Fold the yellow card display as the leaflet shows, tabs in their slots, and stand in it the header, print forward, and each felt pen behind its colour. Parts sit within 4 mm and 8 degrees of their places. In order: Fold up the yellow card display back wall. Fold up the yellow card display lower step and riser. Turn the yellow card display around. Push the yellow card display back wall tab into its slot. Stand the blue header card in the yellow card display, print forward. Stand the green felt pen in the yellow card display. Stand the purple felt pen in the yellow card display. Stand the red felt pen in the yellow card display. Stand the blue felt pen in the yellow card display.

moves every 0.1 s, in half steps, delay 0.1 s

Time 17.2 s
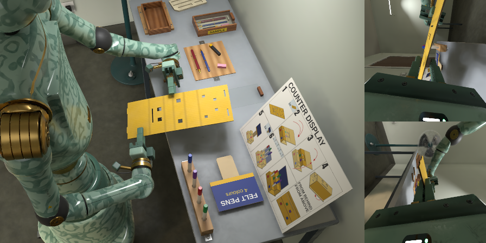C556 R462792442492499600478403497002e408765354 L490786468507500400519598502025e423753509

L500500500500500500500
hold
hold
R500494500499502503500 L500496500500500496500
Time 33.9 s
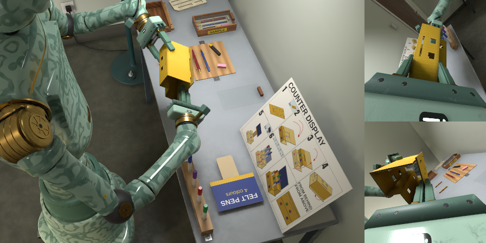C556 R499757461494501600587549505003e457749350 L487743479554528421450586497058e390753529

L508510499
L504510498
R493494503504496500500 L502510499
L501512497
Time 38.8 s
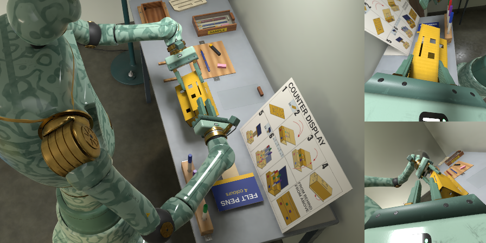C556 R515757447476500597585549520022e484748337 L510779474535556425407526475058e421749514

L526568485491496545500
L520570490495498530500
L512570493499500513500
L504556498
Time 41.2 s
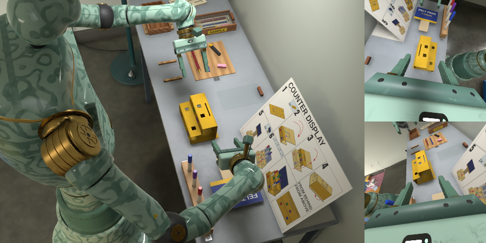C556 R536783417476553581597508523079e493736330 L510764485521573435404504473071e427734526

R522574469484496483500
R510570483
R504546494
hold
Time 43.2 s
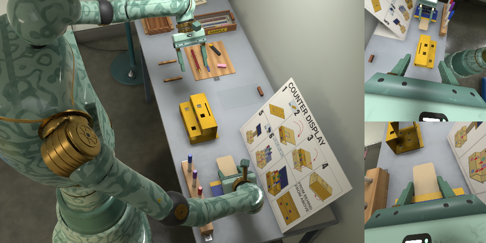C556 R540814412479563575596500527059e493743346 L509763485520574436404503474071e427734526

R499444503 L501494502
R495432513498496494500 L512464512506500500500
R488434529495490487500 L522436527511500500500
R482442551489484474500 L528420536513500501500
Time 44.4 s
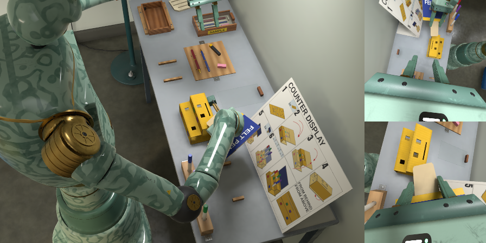C556 R530782446501586552566461564059e503732352 L522729501520585451404508475039e443708530

R478450581483476459500
R478448583483474459500
R480448582482474458500
R478448583482474458500
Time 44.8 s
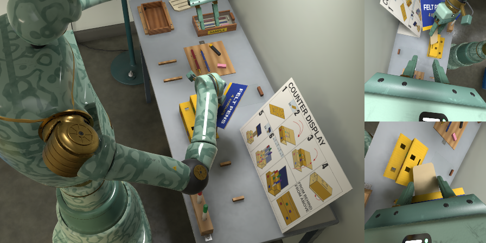C556 R525771463519589542539454580059e506726371 L522729501520585451404508475039e443708530

R476448582483476459500
R478446581483476459500
R480450576484476461500
R486466549490484476500
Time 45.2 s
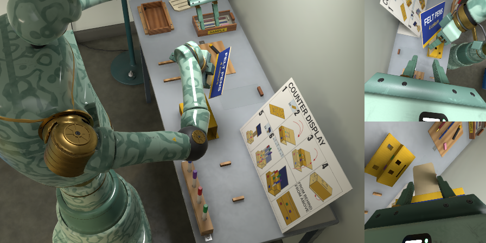C556 R521761480539585536510457590059e503719390 L522729501520585451404508475039e443708530

R494486518496494491500
R500498500
hold
hold
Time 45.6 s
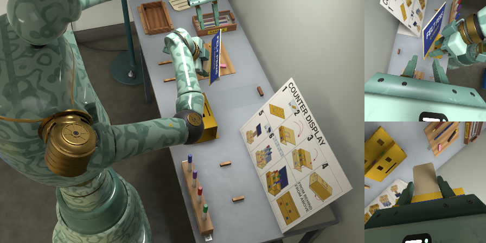C556 R520758485543583536502460591059e503718393 L522729501520585451404508475039e443708530

hold
hold
L499498498
R499498498
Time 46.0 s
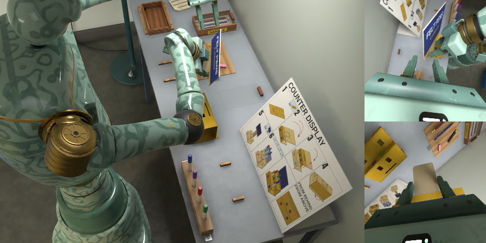C556 R520758485543583536502460591059e503718393 L522729501520585451404508475039e443708530

R499498498 L499498498
hold
hold
L504516490496510517488
L509532479494522533500
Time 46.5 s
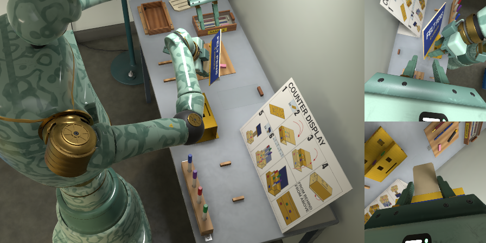C556 R520758485543583536502460591059e503718393 L522729501519585451403507475037e446707529

L513538475494526537500
L511536476493524535500
L501542471496516526500
L494550466499508513500
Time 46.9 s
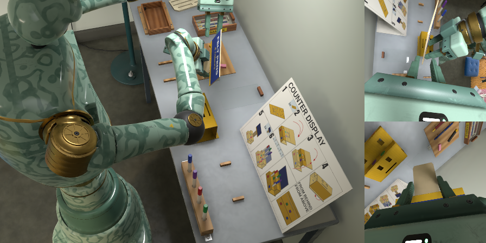C556 R520758485543583536502460591059e503718393 L524737496487583445402480493027e461699513

L494542476
L498518490500500500472
hold
hold
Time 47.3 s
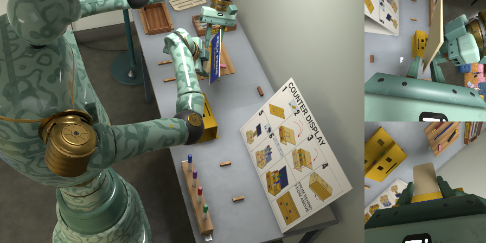C556 R520758485543583536502460591059e503718393 L524744492483582446403477495010e461703512

hold
R499498498500500500517
hold
hold
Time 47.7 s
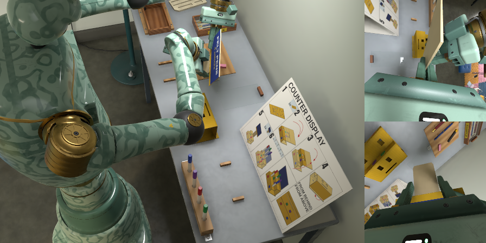C556 R520758485543583536502460591076e503718393 L524744492483582446403477495002e461703512

R498500501
R496500500
R473500498
R448500494500502500500 L499500498
R448504480509508511500e502516480 L491518484491494489500
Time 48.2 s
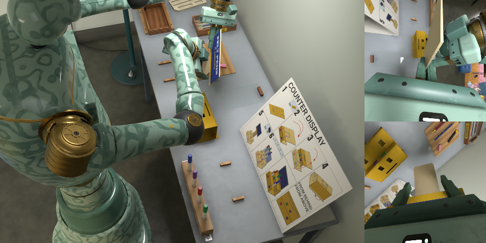C556 R516758484543583536502460591076e502719393 L524744492484582446403477495002e461703512

R473512466520514526500e512524447 L482540468479486476500
R491516454527518534500 L475552461471480467500
R499518446531522537500 L473554457467480464500e397622534
R502518443531522539500 L473556455467480462500e396620511
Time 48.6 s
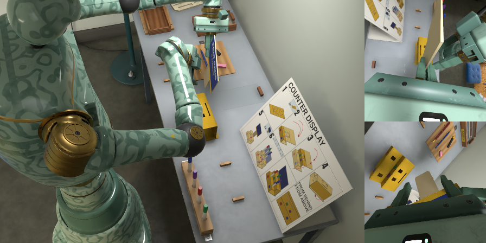C556 R511760477532584544520449583076e504725379 L520752485503575434401493487002e444724522

R504518442530522540500 L473556457467478462500e397612491
R512514441531524537500 L472560470478484473500
R521508437532528534500 L476568489492494486500
R529504434532532534500 L480556500
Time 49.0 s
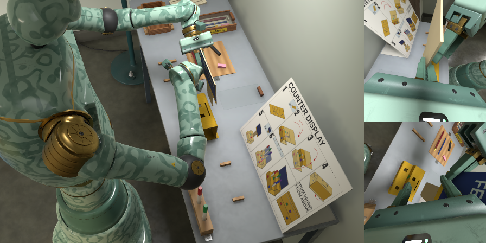C556 R509765466513580559547443568075e502733359 L516763476530555422405513472002e427742518

R523508436531532537500 L487528501502504499500
R519510436531530537500
R515514437531528537465
R514516440531528537500
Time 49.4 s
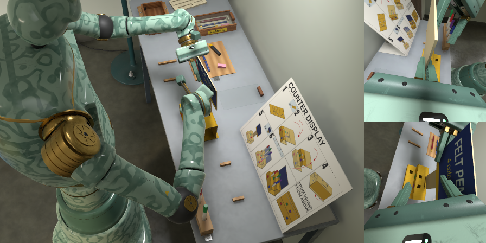C556 R511767453503568573572448545075e495738339 L516768476532555423405514471003e426743518

R512516441531528539500
R508514442531524539500
R508512442531522539500
R508512442531522539500
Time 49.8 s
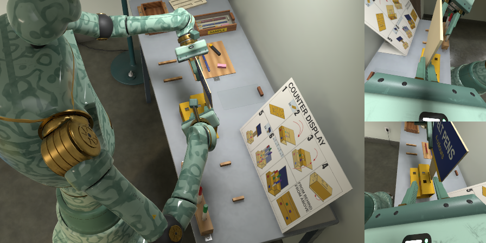C556 R513770441500551586591465520040e486739324 L515768476530555422405514473002e426743518

R509512440531524539500
R511512439531524537500
R510512442531522537500
R507510456523516529500
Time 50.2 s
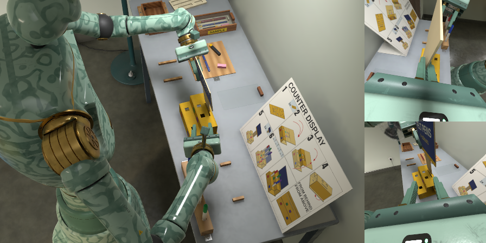C556 R516772428504531595599490499040e474741314 L515768476530555422405514473002e426743518

R504504479512508514500
hold
R501500502
hold
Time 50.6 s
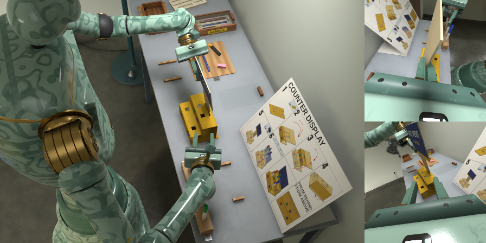C556 R516773424507524597600500493040e471743314 L515768476530555422405514473002e426743518

hold
L500500500
L499510498497500499500
L498518496495502498500
L499518498
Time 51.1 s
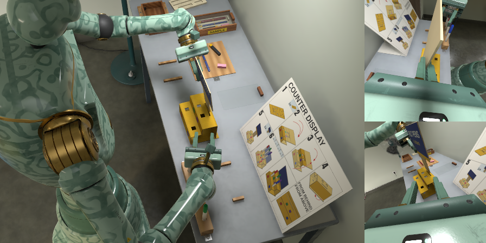C556 R516773424506524597600500493040e471743314 L515770476530554421405514473002e426744517

L498512501
L497508499
L497506499
L497504499498500501500
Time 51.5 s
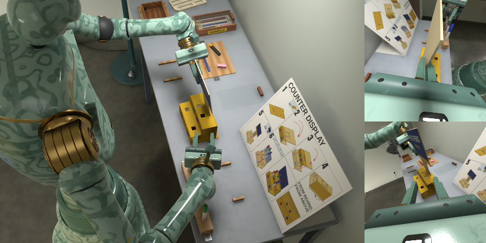C556 R516773424506524597600500493040e471743314 L515772476530553421405515474002e426745516

L500504500497500503500
L507506501498500510500
L512508504497500514500
L510504502498500510500
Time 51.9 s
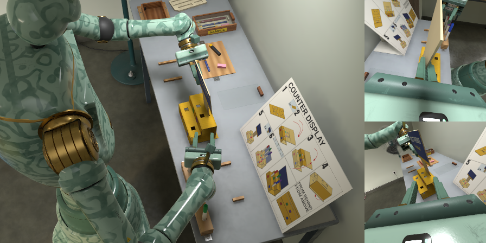C556 R516773424507524597600500493040e471743314 L515773476528552420404510473002e429743515

L505502502500500504500
hold
hold
hold
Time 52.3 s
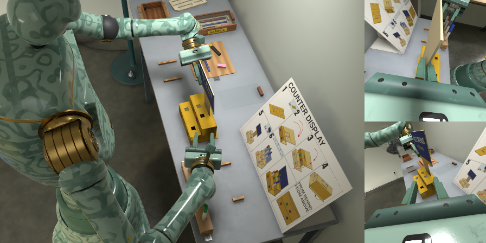C556 R516773424506524597600500493040e471743314 L517774477526553419404506473002e430743515

L504520500497500508500
L510540502495500513500
L509550501498500510500
L504550500
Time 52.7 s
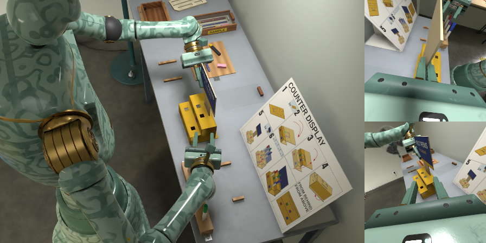C556 R517773424507524597600500493040e471743314 L518781477522552418404500473002e435742512

L498552501
L498550501
L500540500
L500524500
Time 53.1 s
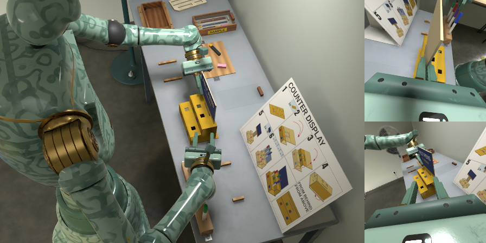C556 R516773424507524597600500493040e471743314 L518791477522553418404500473002e437743508

L500512500
L500504500500500500538
hold
hold
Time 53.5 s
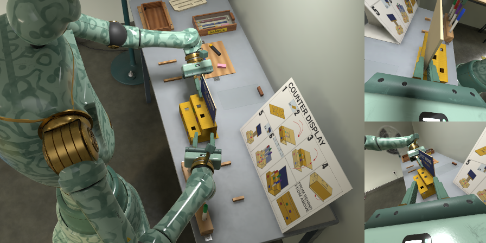C556 R516773424506524597600500493040e471743314 L518793477522553418404499473039e438743507

hold
hold
hold
R498494501 L498494501
R498482501e502482499 L500480500e500482496
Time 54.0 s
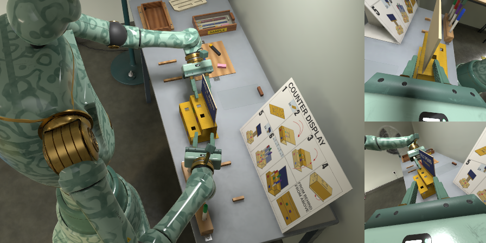C556 R516773424506524597600500493040e471743314 L518792477522553418404499473040e438743508

R500464500e500464500 L500464500e503462492
R499450498e502452499 L499450498e501450493
R497446499e503450497 L497446499e498454496
R500450500e501452497 L498450501e498456496
